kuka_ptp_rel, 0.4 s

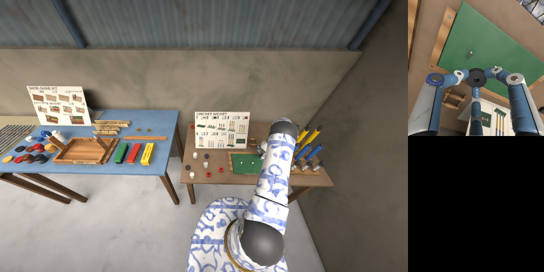R joints 22 67 -9 69 11 45 -125, 573 -256 97, 0 1 -100, -2 100 1, 32, tips 0 -23 145, 21 12 146, -21 13 146. Torso joints 576. Base. Camera 19 152 918, 66 2 -75, 2 -100 0

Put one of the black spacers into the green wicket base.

PTP_REL {A1 0.61, A2 1.60, A3 -1.42, A4 -1.69, A5 1.95, A6 0.13, A7 -1.37}
GRIP(17.6)
SET_middle({middle_x 0.2, middle_y -1.2, middle_z 0.0})
